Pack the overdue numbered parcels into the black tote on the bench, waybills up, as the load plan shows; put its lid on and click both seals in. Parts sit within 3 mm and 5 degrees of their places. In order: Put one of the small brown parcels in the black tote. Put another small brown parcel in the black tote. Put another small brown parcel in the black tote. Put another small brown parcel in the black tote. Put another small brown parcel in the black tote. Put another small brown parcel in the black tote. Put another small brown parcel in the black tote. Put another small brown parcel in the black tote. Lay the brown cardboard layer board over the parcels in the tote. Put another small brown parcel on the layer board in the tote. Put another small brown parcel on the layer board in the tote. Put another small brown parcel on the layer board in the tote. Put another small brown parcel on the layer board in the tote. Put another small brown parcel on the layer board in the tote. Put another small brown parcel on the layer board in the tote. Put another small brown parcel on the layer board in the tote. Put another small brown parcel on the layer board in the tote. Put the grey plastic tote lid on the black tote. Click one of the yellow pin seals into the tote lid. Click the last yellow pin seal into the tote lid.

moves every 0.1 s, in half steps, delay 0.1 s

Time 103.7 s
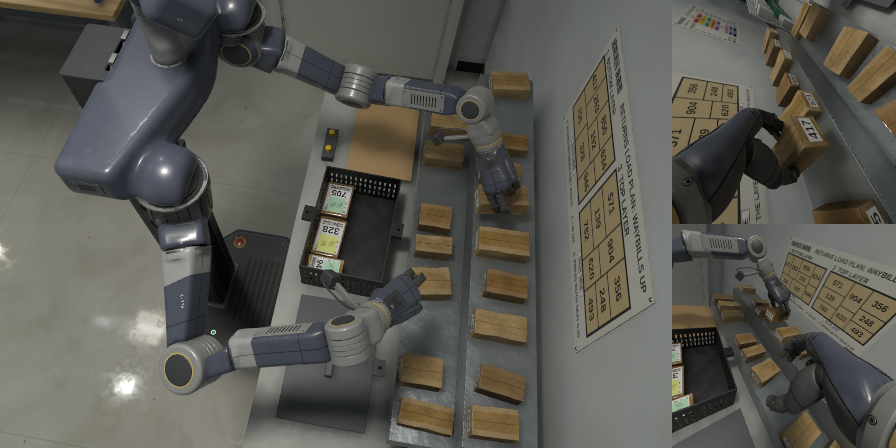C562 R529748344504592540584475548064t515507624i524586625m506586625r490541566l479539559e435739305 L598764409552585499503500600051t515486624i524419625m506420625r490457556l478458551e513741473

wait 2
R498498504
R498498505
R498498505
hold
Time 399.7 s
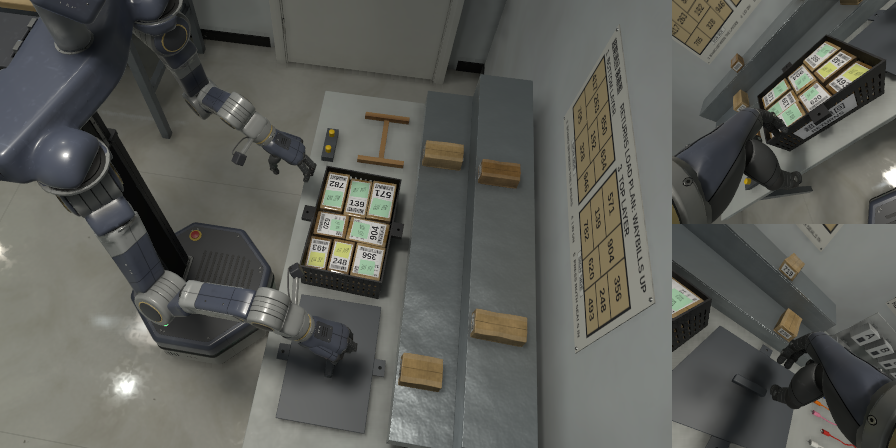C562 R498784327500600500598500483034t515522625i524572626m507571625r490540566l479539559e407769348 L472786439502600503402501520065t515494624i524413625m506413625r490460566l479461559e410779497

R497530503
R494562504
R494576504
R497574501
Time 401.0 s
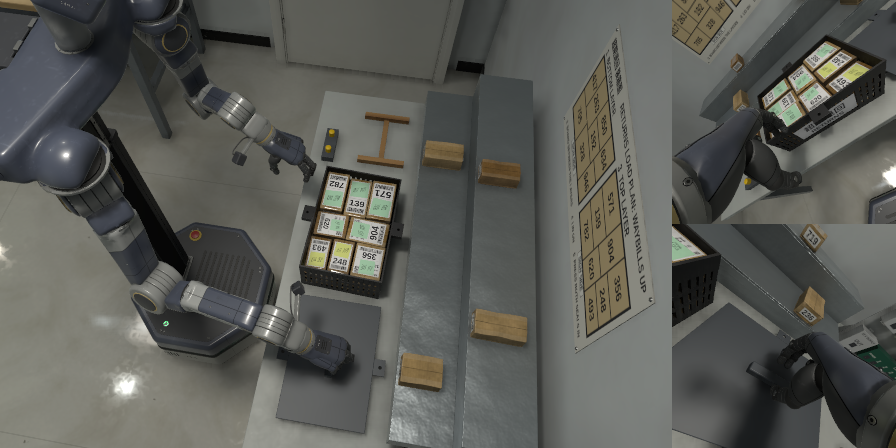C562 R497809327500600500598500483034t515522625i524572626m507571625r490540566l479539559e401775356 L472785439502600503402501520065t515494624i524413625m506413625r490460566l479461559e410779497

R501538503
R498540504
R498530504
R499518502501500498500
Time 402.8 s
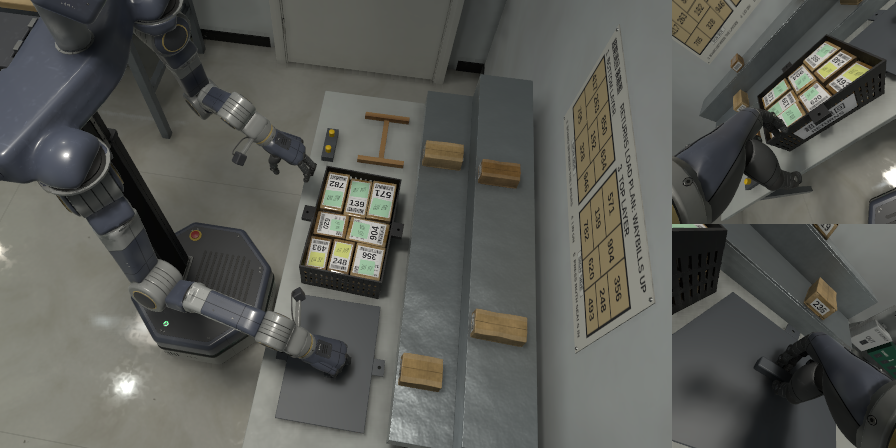C562 R498818327500600500599500483015t515530625i524560626m507560626r490540566l479539559e400775357 L472785439502600503402501520065t515494624i524413625m506413625r490460566l479461559e410779497

Rt501518494i498488497m499493496r500500497l500500497
R497496501t502525491i497486495m499490495
R497482501t502524491r500500497l501500497
R500464500t503524491i497485494m499490495r500500497l501501498
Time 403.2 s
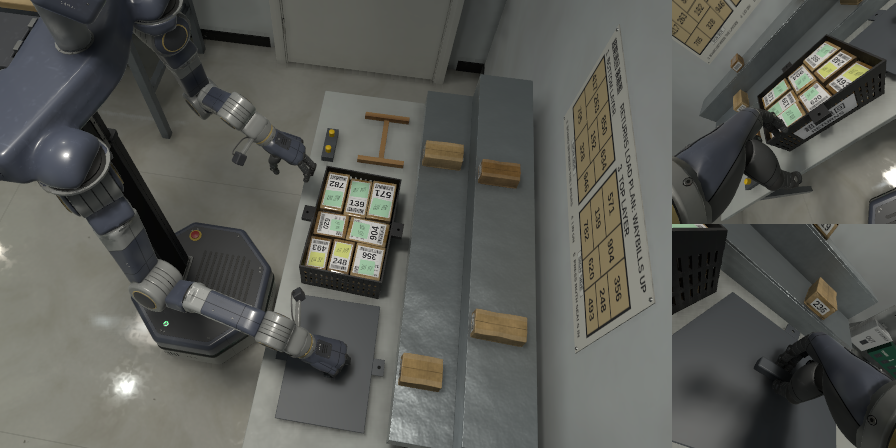C562 R497819327500600500599500483013t515531625i524559626m506559625r490540563l478539557e400775358 L472786439502600503402501520065t515494624i524413625m506413625r490460566l479461559e410779497

R500442500i497486495l501501498
R499426502r500500497l500500498
R498416504l500500498
R499412506r500501497l500500498e517486472
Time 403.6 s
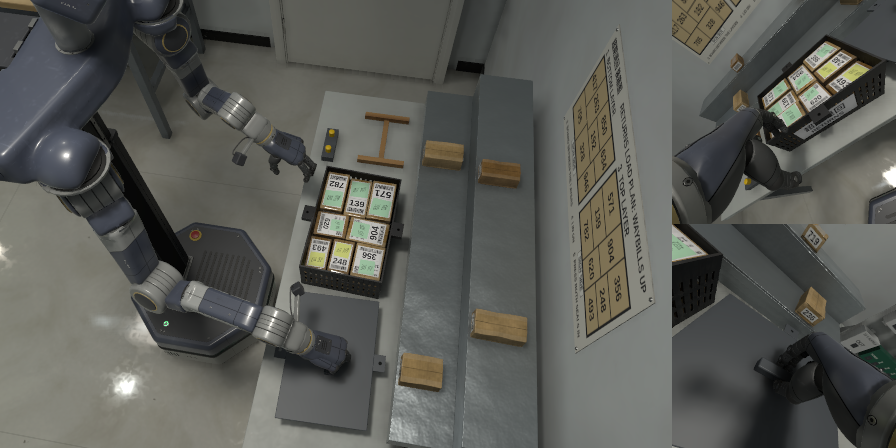C562 R498808327500600500599500483012t514532624i523559626m505559625r490540560l479540554e401775356 L472785439502600503402501520065t515494624i524413625m506413625r490460566l479461559e410779497

R502418516
R505428528r500501498l500501498
R513442554
R524458574
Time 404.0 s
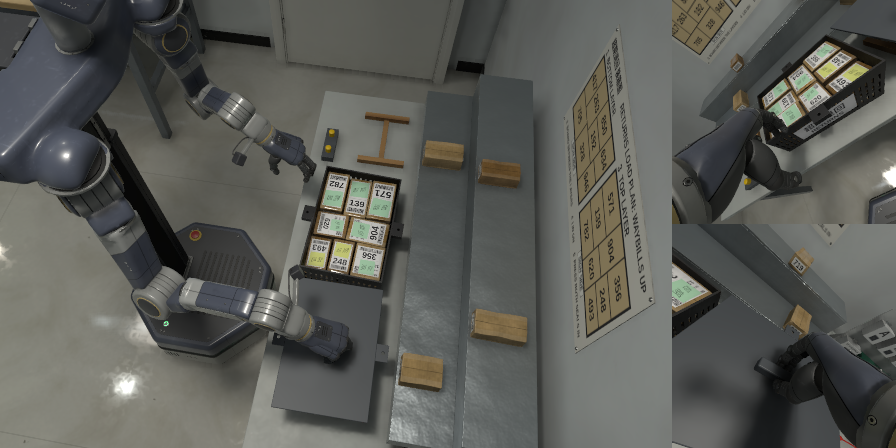C562 R498791330500600500599500483012t514532624i523559626m505559625r490541558l478540552e404772352 L472785439502600503402501520065t515494624i524413625m506413625r490460566l479461559e410779497

R535474584i498485494r500501499l500501499
R544482583
R548492583500502500500
R551496582r499502499
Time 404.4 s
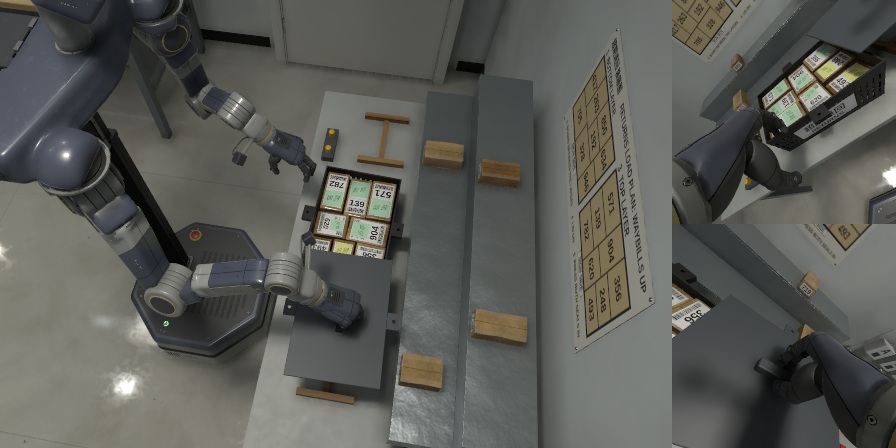C562 R506785347500600500599500484012t514532624i524558626m505559625r490542556l478542551e411770353 L472785439502600503402501520065t515494624i524413625m506413625r490460566l479461559e410779497

R548498583500502500500
R541496584e543482512
R524496588501502498500e532488517
R506496590e522494523
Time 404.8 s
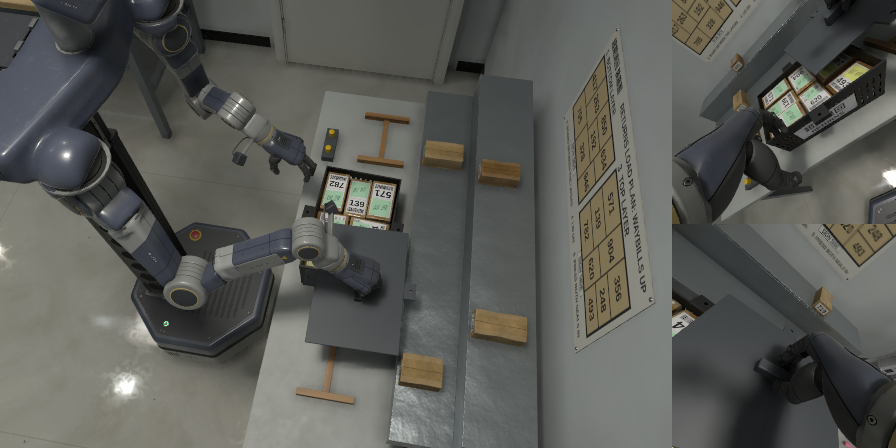C562 R516785366500600500598500482012t514531624i524558626m505559625r490543555l478542551e421767356 L472786439502600503402501520065t515494624i524413625m506413625r490460566l479461559e410779497

R491496593500502500500e515500526
R480498594500502500500e511502529
R475498594e508504530
R476500592500502500500e511502529
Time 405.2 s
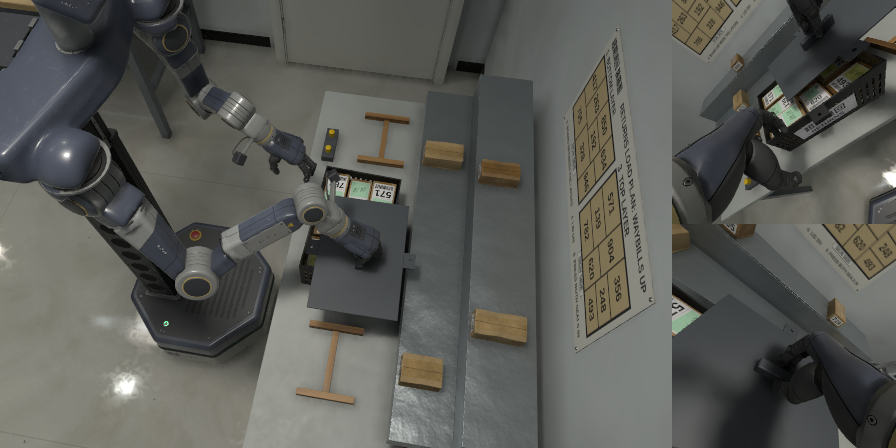C562 R516785386500600500598500480012t514531624i524558626m505559625r489543555l478542550e424766362 L472785439502600503402501520065t515494624i524413625m506413625r490460566l479461559e410779497

R482506584
R488510576
R494518563
R498520548
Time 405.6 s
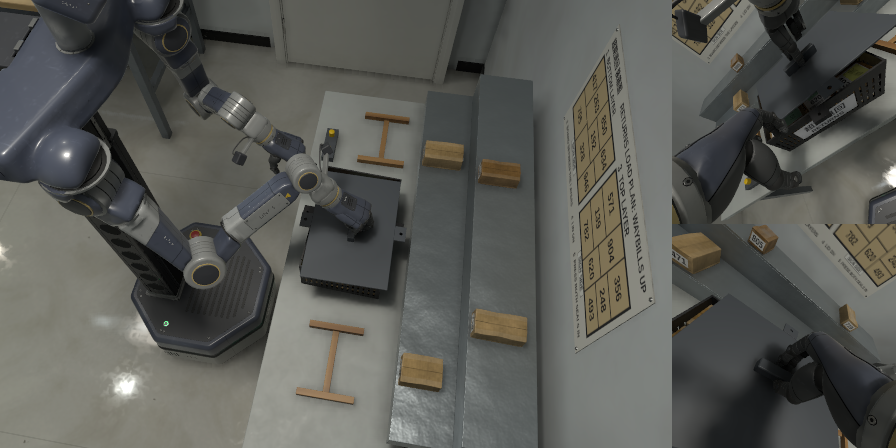C562 R512786404500600500598500479012t514531624i524558626m505559625r489543555l478542550e427767368 L472786439502600503402501520065t515494624i524413625m506413625r490460566l479461559e410779497

R500514529
R501506513
R498500505
hold
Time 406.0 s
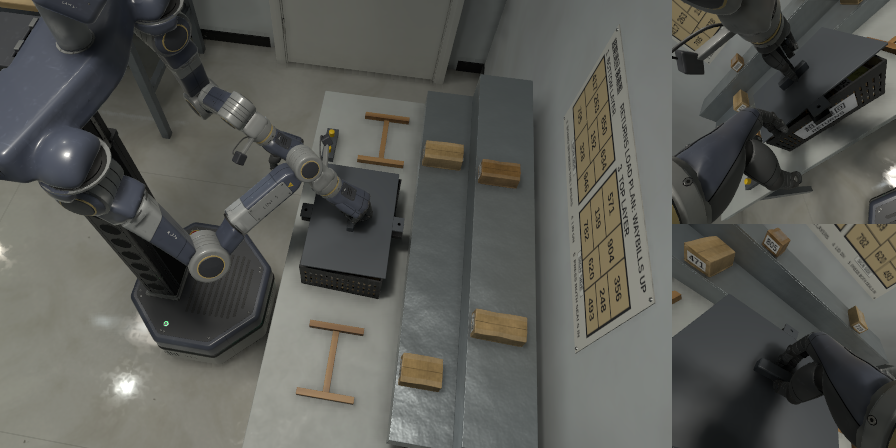C562 R512790412500600500598500479012t514531624i524558626m505559625r489543555l478542550e428766371 L472786439502600503402501520065t515494624i524413625m506413625r490460566l479461559e410779497

hold
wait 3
R499496497
hold
hold
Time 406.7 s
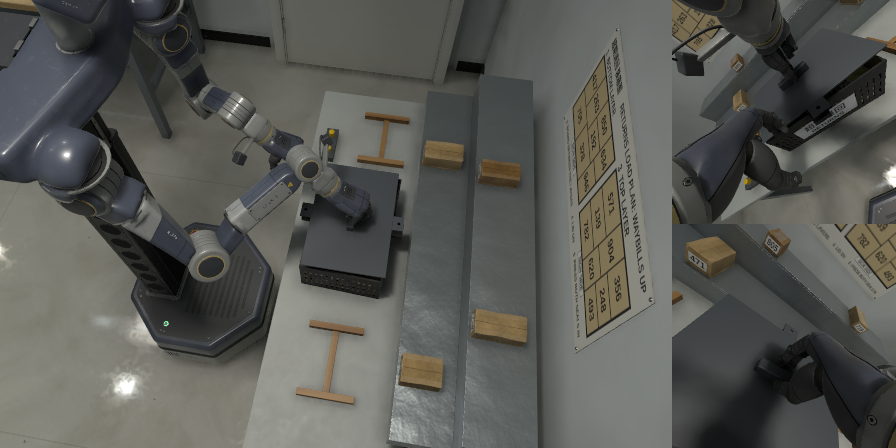C562 R512790412500600500598500479012t514531624i524558626m505559625r489543555l478542550e428767371 L472786439502600503402501520065t515494624i524413625m506413625r490460566l479461559e410779497

hold
R498498499501502498500
R498500499501504498500
R498500499502506501500
R499500502502506501500
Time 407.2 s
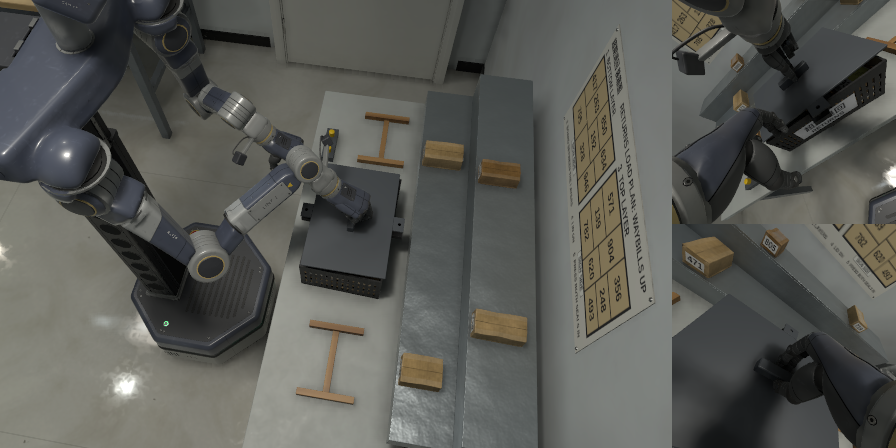C562 R512790411501600501598499478012t514531624i524558626m505559625r489543555l478542550e427767371 L472786439502600503402501520065t515494624i524413625m506413625r490460566l479461559e410779497

R500500500
R500500500501502498500
hold
Rt505524491i497485494m500490496
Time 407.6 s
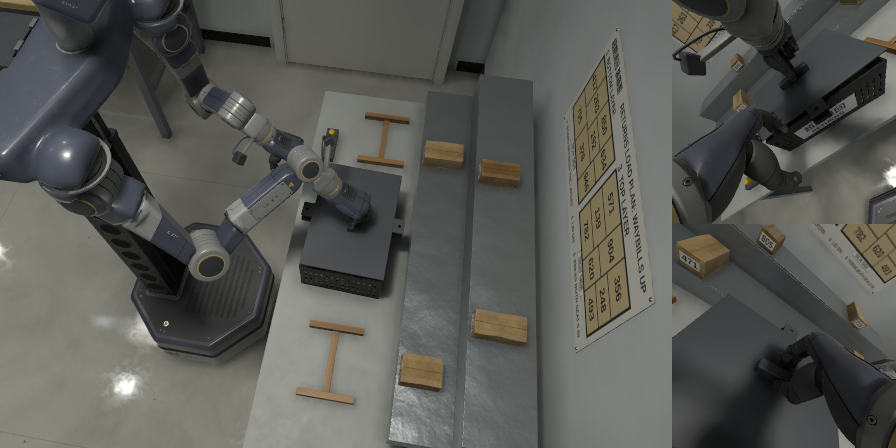C562 R512791412501600502597500475012t514531624i524558626m505559625r489543555l478542550e428767372 L472786439502600503402501520065t515494624i524413625m506413625r490460566l479461559e410779497

hold
hold
R497502501502502501500
R497508501
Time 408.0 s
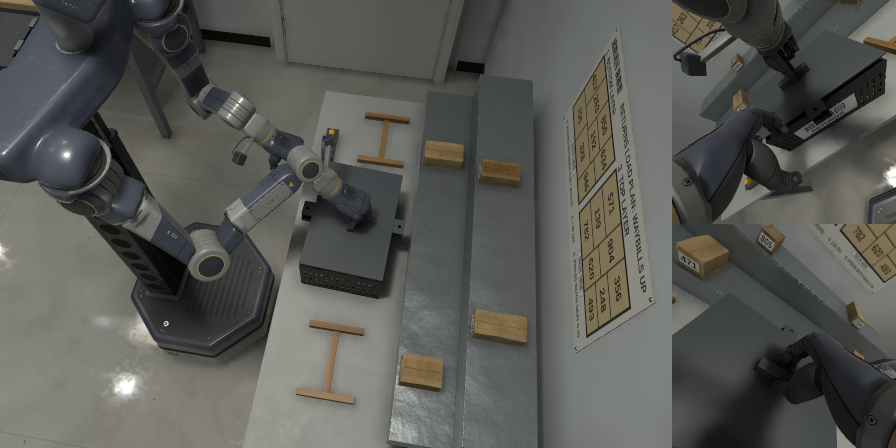C562 R512791412501600502597500475012t515531624i525558626m506559625r489543555l478542550e428767372 L472786439502600503402501520065t515494624i524413625m506413625r490460566l479461559e410779497

R497510501
R496508500501500498500
R496506498
R498504499
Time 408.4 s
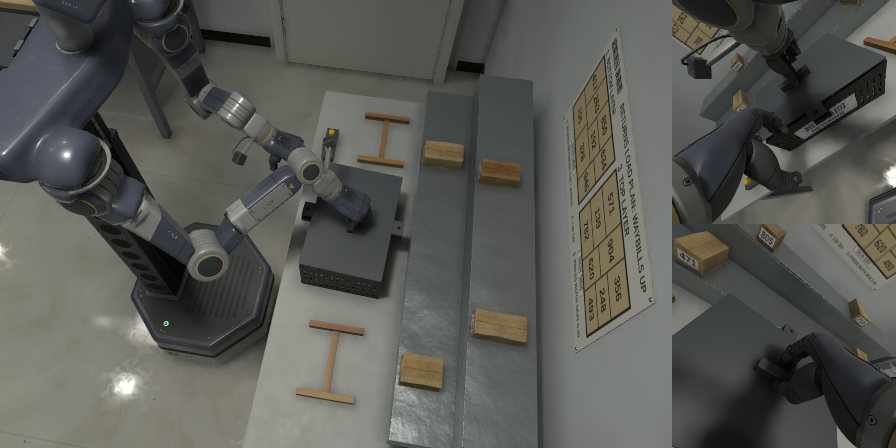C562 R512793412501600503597500474012t515531624i525558626m506559625r489543555l478542550e427767372 L472786439502600503402501520065t515494624i524413625m506413625r490460566l479461559e410779497

R498502499
R497502501
hold
R498500499
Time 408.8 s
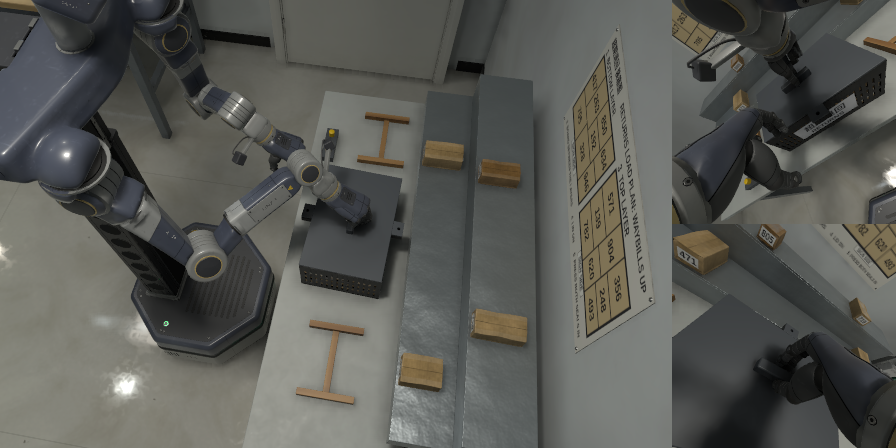C562 R512794412501600503597500474012t515531624i525558626m506559625r489543555l478542550e426768372 L472785439502600503402501520065t515494624i524413625m506413625r490460566l479461559e410779497

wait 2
R498500499t502513496i498492497m500495498 Lt500492500i500509500m500508500
Rt500499500i500499500m500499500 Lt500488500i500512500m500512500
Rt500499500i500502500m500502500 Lt500489500i500512500m500512500
Rt500498500i500503500m500503500 Lt500490500i500505500m500505500
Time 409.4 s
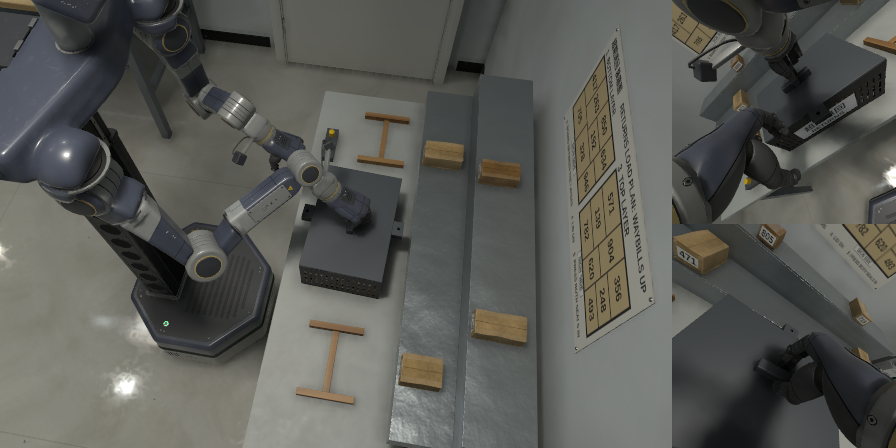C562 R512795412501600503597500474014t515530625i524558626m506559625r489543555l478542550e426768372 L472786439502600503402501520052t515487625i524421625m506420626r490460566l479461559e410779497

R497500501t500497500i500504500m500504500 Lt500497500i500505500m500505500
Rt500493500i500510500m500507500r500499502l500499501 Lt500497500m500504500
Ri499510500m500508500r501496503l501497503 Lt500500499i500501500m500501500
Rt500497500i499507499r500499505l500499504 Lt500493499i500503500m500503499r500500499l500500499
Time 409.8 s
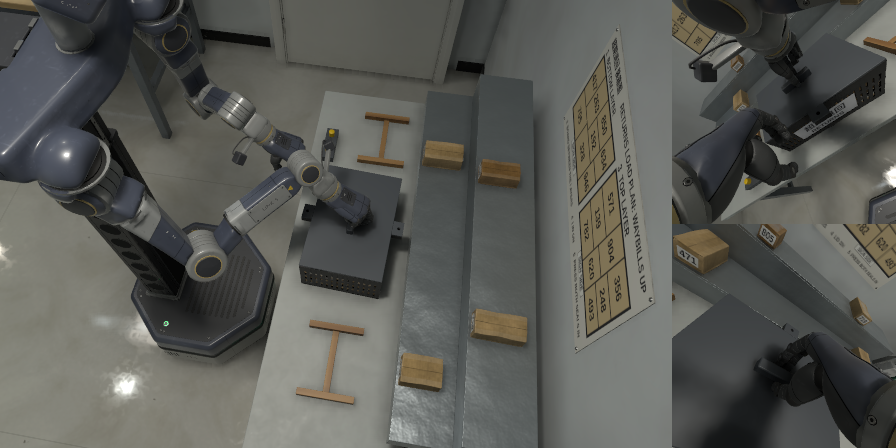C562 R512795412501600503597500474023t515526625i525564626m506564625r490543556l478542551e426768372 L472786439502600503402501520036t515479625i524428625m506428625r490460566l479461559e410779497

Rr500499504l501499506 Lt500498500i500501500m500501500r500501500l501500500
Rr500500507 Lt501494499i500504499m500504499r500500499l500500499
Rr500499505l500500503 Lt500501500i500499500m501500500r500500501l500500501
Rr500499503l500500502 Li500499500m500499500
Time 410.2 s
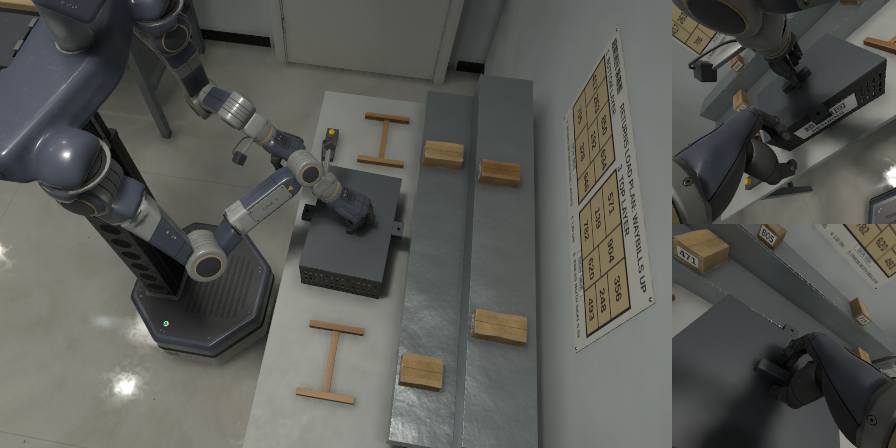C562 R512795412501600503597500474033t514523625i524571625m506570625r490540562l478540557e426768372 L472786439502600503402501520030t515475624i524431625m506430625r490460566l479461559e410779497

R498492499r500500501 L500498504500502500500t500503501
R498482499r500500501 L505498513500506500500
R494466489 L511498525500514500500
R491448467l501500501 L518498539500520500500
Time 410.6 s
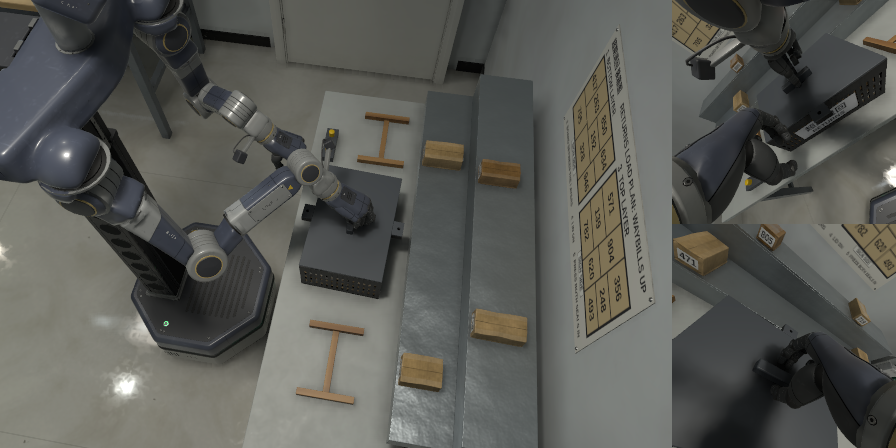C562 R512793412501600503596500474033t514523625i524571625m506570625r490540566l478540559e426768372 L473785441502600503402501522032t515477624i524430625m506430625r490460567l478461560e410779498

R485444445 L523498552499526502500
R478454427e487502466 L528496561499532502500
R476466412 L532498567499536502500
R475472403 L532502567497536501500
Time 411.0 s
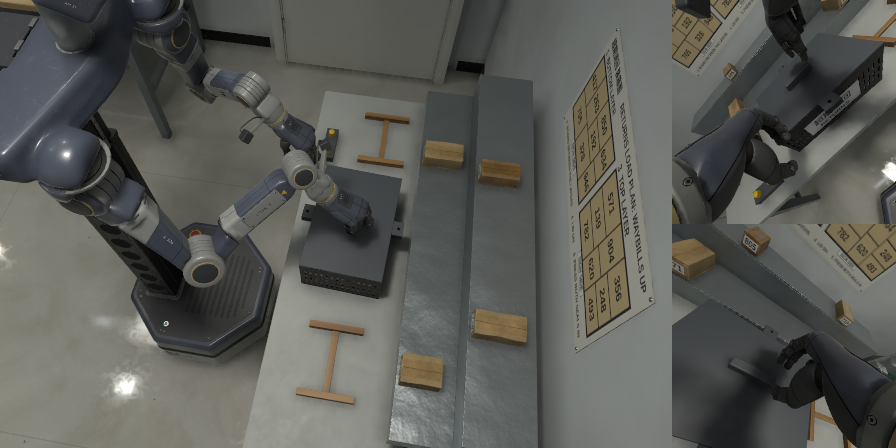C562 R510783401501600503596500474033t514523625i524571625m506570625r490540566l479540559e425768367 L478785451501600502409500540032t515477624i524430625m506429625r490460567l478461560e410775511

R474476401l500499500 L532512567497536501500
R474476401 L532524567499536502500
R474474401 L533534568500536500500
R472476400 L533542568498536499500
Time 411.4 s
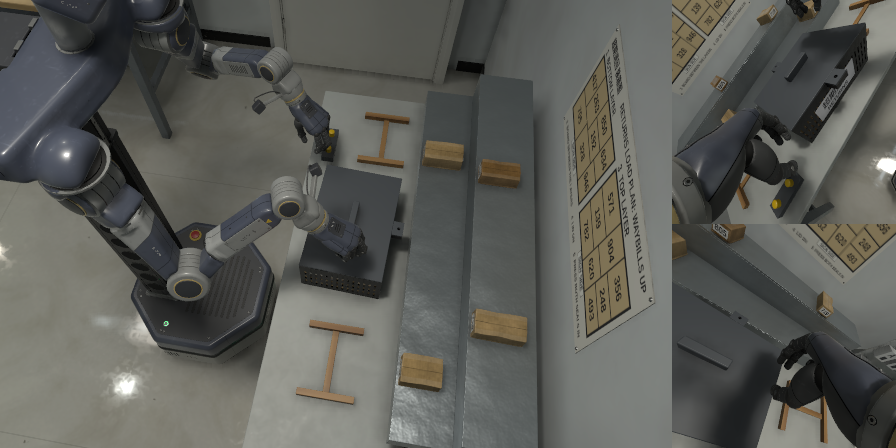C562 R505777380501600503597500474033t514523625i524571625m506570625r490540566l479539560e418770361 L485788466501600501423500564032t515477624i524430625m506429625r490460567l478461560e409768524

R472476400 L531548562497534501500
R474476401e486492467 L529554557499532502500
R480480423 L522560545500526500500
R489490462 L513568530500518500500e506498501
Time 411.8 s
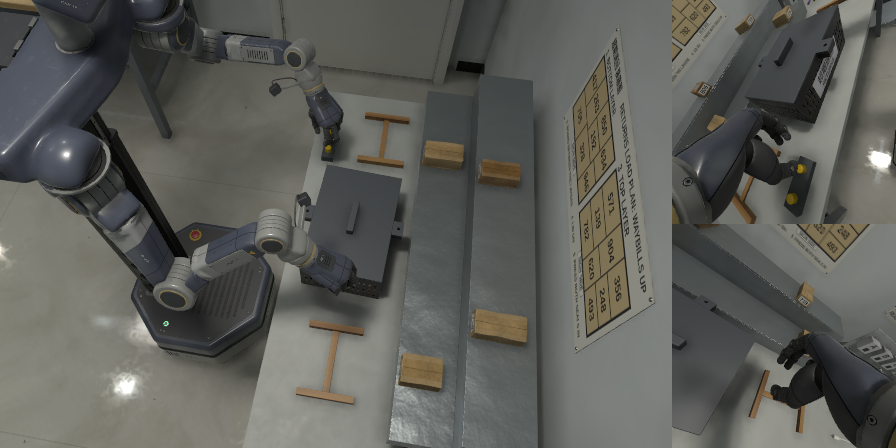C562 R500772358501600503597500474033t514523625i524571625m506570625r490540566l479539560e414770355 L493799480500600500442500581032t515477624i524430625m506429625r490460567l478461560e410763532

L506558516500510500500e503504497
L501534507e502504496
L499512502
hold
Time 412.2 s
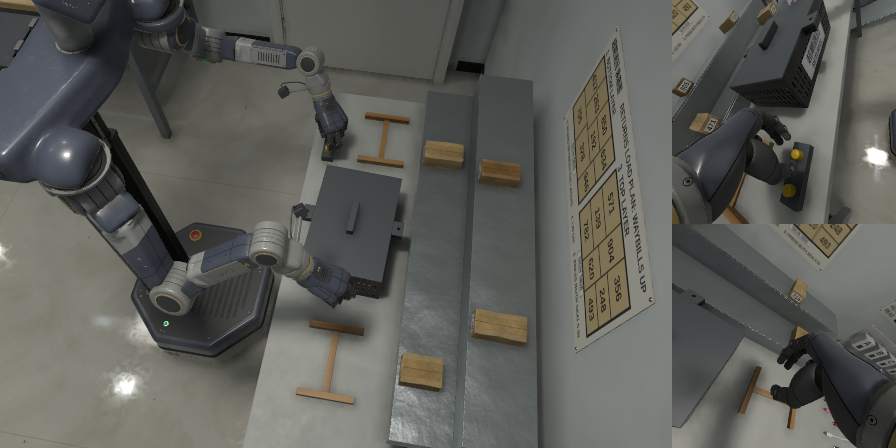C562 R498771353501600503597500474033t514523625i524571625m506570625r490540566l479539560e413770353 L495810485500600500449500586032t515477624i524430625m506429625r490460567l478461560e411763531

hold
hold
hold
L498498499500502500500
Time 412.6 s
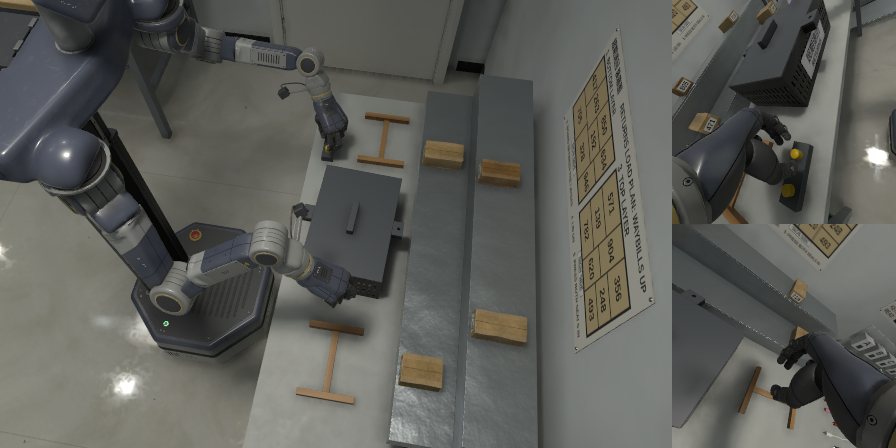C562 R498771353501600503597500474033t514523625i524571625m506570625r490540566l479539560e413769353 L495811485500600500449500586032t515477624i524430625m506429625r490460567l478461560e411763531

L497498497
hold
hold
hold
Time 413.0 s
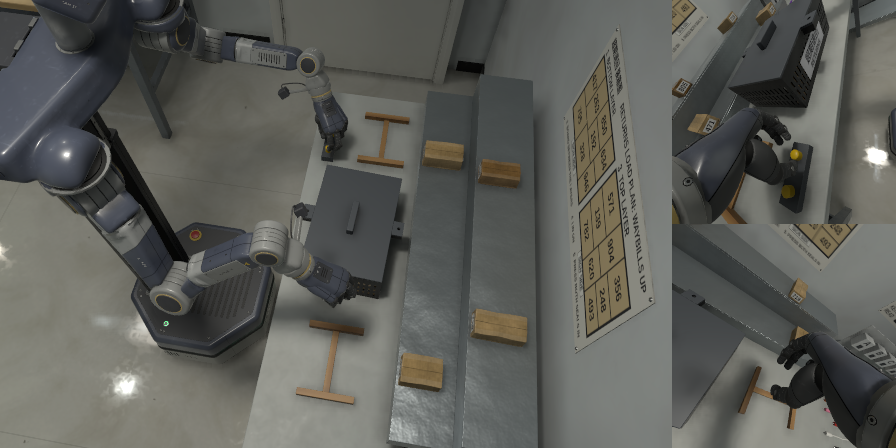C562 R498771353501600503597500474033t514523625i524571625m506570625r490540566l479539560e413769353 L495811485500600500450500586032t515477624i524430625m506429625r490460567l478461560e411763531

L499514502
L498530504501498498500
L497532501
L497524501
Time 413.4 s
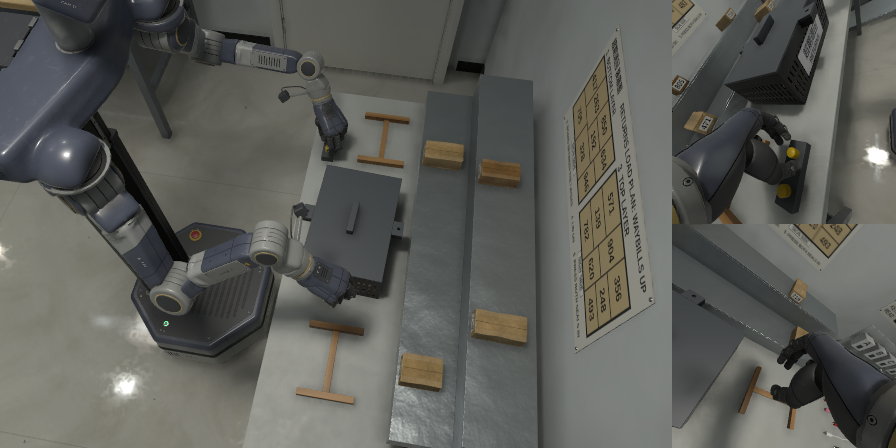C562 R498771353501600503597500474033t514523625i524571625m506570625r490540566l479539560e413769353 L495815485500600500449500586032t515477624i524430625m506429625r490460567l478461560e411764530

L498516499
L500508500
hold
hold
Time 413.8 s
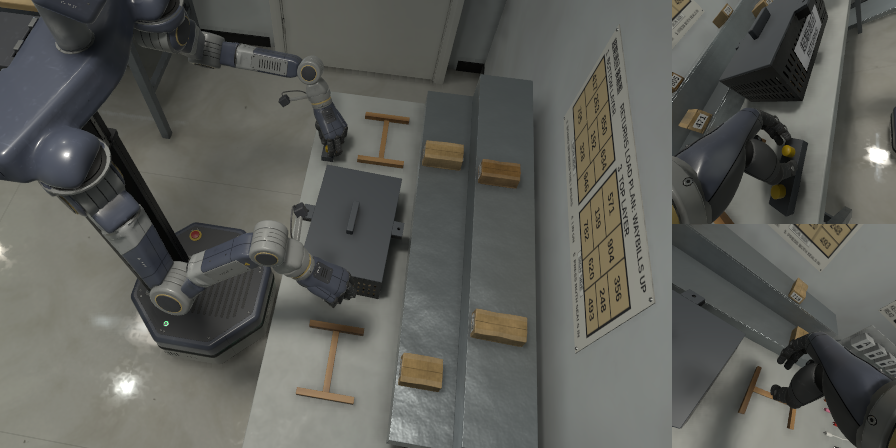C562 R498771353501600503597500474033t514523625i524571625m506570625r490540566l479539560e413769353 L495818485500600500449500586032t515477624i524430625m506429625r490460567l478461560e410765529

hold
Lt500491500i500508500m500508500
Lt500487500i500511500m500511500
Lt500488500i500512500m500512500
Lt500495499i500502500m500502500r500500499
Lt501487495i499505498m500505497r500500497l501499498
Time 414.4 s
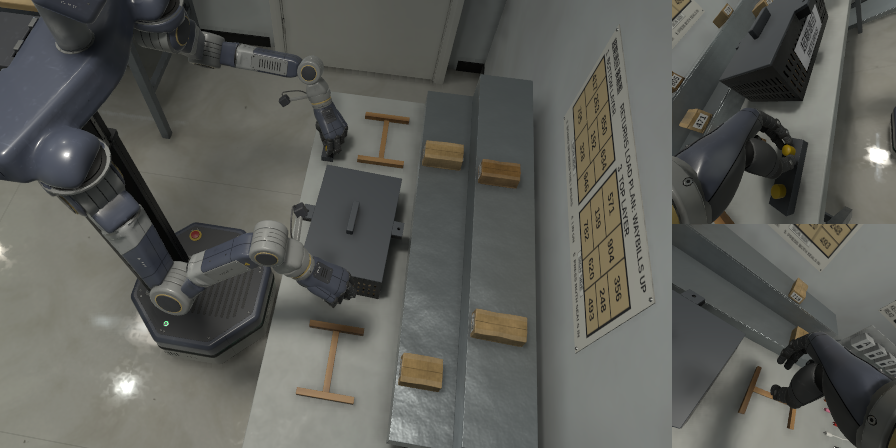C562 R498771353501600503597500474033t514523625i524571625m506570625r490540566l479539560e413769353 L495818485500600500449500586012t515467625i524440626m506439625r490460567l478461560e410765529

Lt503475489i498510495m500510494
Lt503472487i497514494m499514493r500500497l501500497
Lt503474489r500500497l501500497
L498496499i497515495r500500497
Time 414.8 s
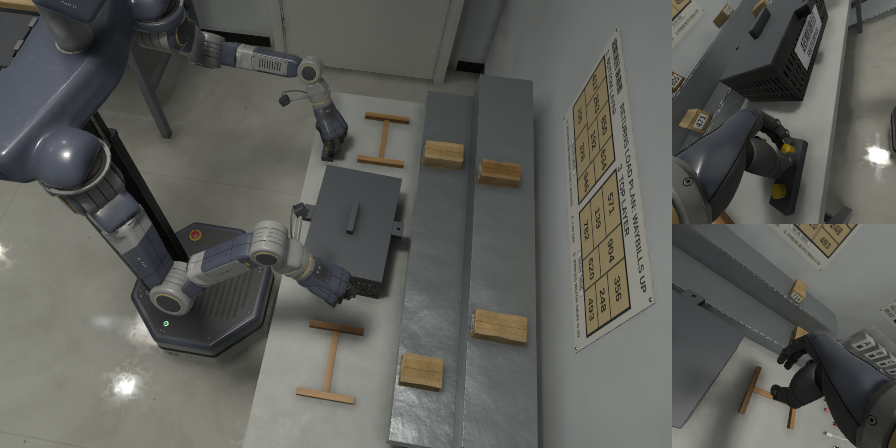C562 R498771353501600503597500474033t514523625i524571625m506570625r490540566l479539560e413769353 L495818485500600500449500586008t516463623i524440625m506439625r490460564l479460558e410765529

L498490499r500500497l500500498
L497478501r500500497l500500498
L497468501
L501452492t502475489i498515494r500499497l500499498
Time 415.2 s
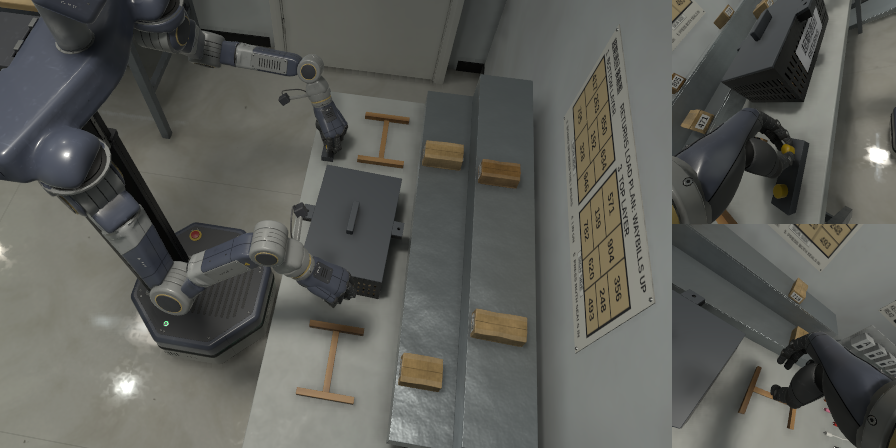C562 R498771353501600503597500474033t514523625i524571625m506570625r490540566l479539560e413769353 L495816485500600500449500586008t516463623i523440625m505440624r490460560l479460554e410765529

L509434480e527480519
L518428464e545476518
L526436448r500499499l500499499e559476509
L534448434e571478499
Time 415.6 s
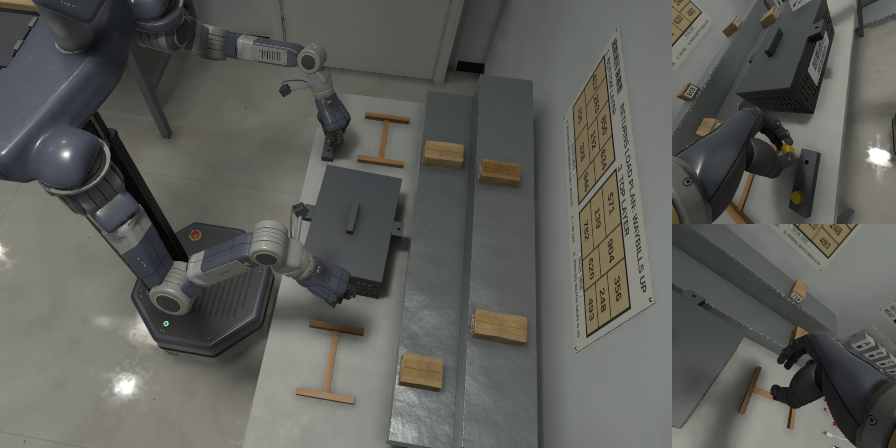C562 R498770353501600503597500474033t514523625i524571625m506570625r490540566l479539560e413769353 L498803481501600500449500586008t515463623i524441625m505440624r490459557l479460552e415761532

L541454424498502499500e579478489
L542456420i497514494r499499499l500499499e584476483
L542456420e583472476
L542458420e582468469
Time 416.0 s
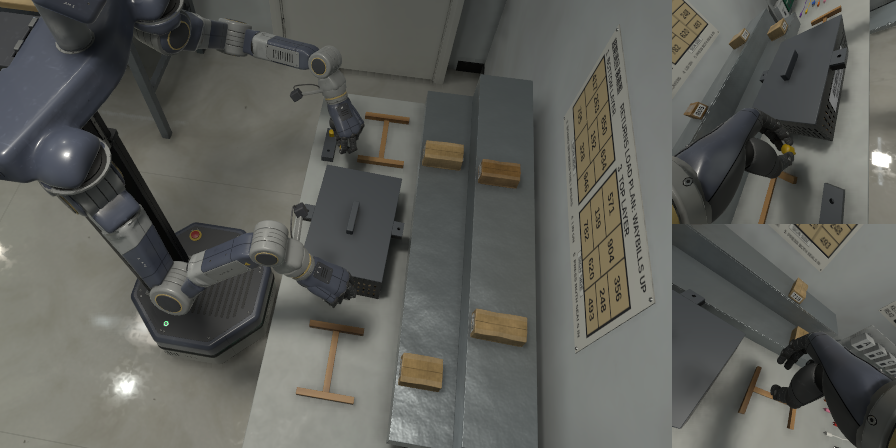C562 R498771353501600503597500474033t514523625i524571625m506570625r490540566l479539560e413770353 L506793465500600500450500586008t515463623i524441625m505440624r490458557l478458551e432756531

L542460420
L542464420
L545470419
L546476417
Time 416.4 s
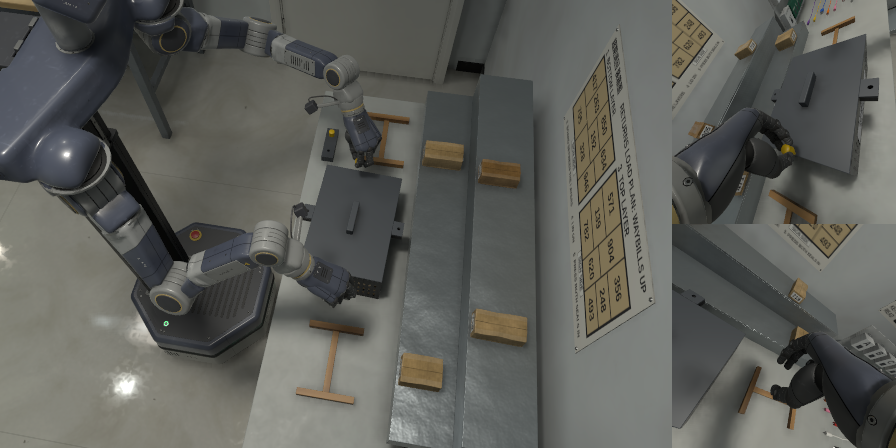C562 R498771353501600503597500474033t514523625i524571625m506570625r490540566l479539560e413769353 L516784448500600500450500586008t515463623i523441625m505440624r490458556l478458551e450749523

L545482415
L545488415e558464429
L545490415
L547492416
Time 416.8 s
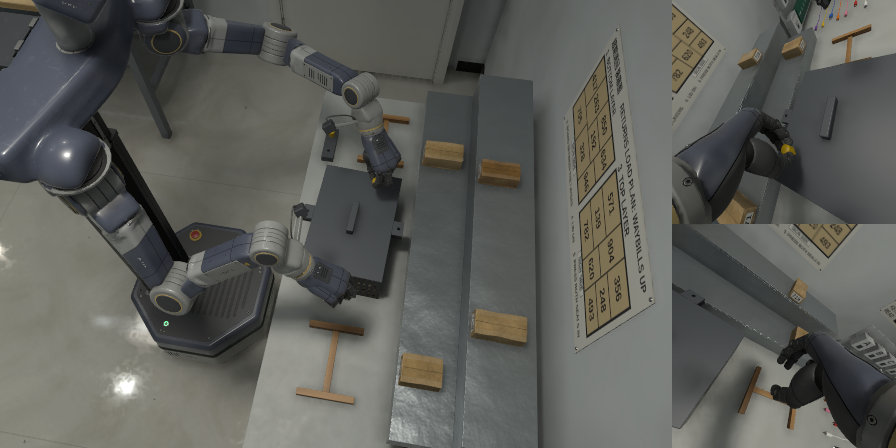C562 R498771353501600503597500474033t514523625i524571625m506570625r490540566l479539560e413769353 L527780429500600500450500586008t515463623i523441625m505440624r490458556l478458551e464741509

L545494419
L538502429
L532512442
L522524461
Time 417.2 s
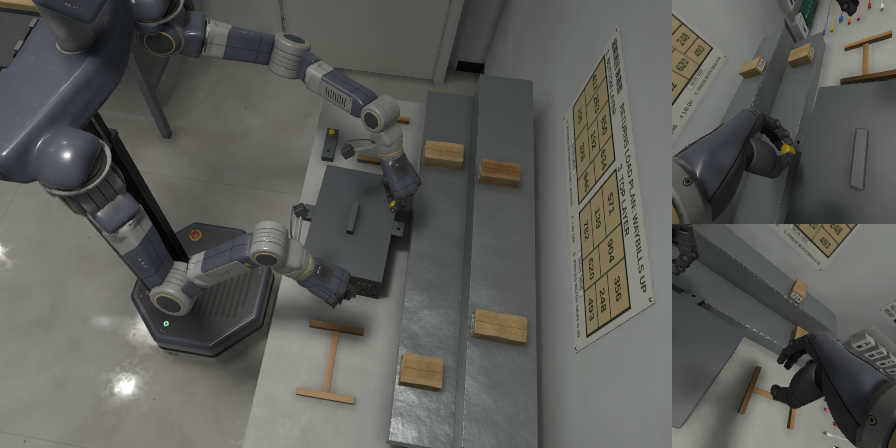C562 R498771353501600503597500474033t514523625i524571625m506570625r490540566l479539560e413769353 L537780411500600500450500586008t515463623i523441625m505440624r490458556l478458551e472735490

L511534481t501475489r500499500
L504534495
L500522500
L498510499
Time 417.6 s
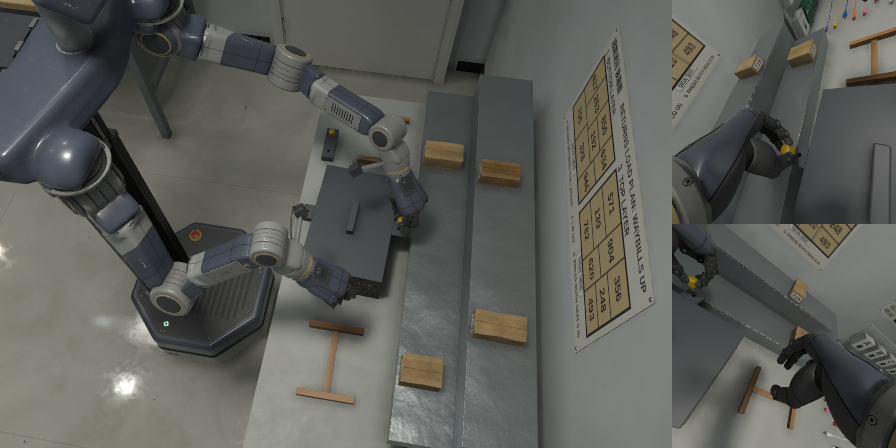C562 R498771353501600503597500474033t514523625i524571625m506570625r490540566l479539560e413770353 L541786405500600500450500586008t514463623i523441625m505440624r490457556l478458551e472735481

hold
hold
hold
hold
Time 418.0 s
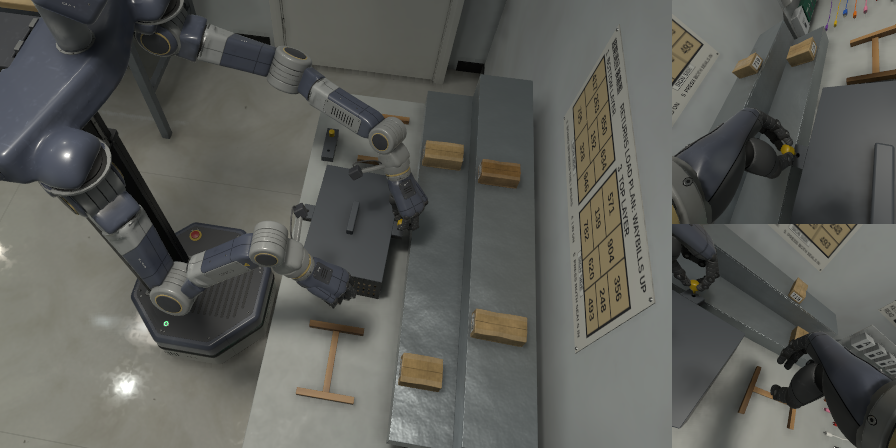C562 R498771353501600503597500474033t514523625i524571625m506570625r490540566l479539560e413769353 L541788405501600500450501586008t514463623i523441625m505440624r490457556l478458551e472735481

hold
hold
L496498505
hold
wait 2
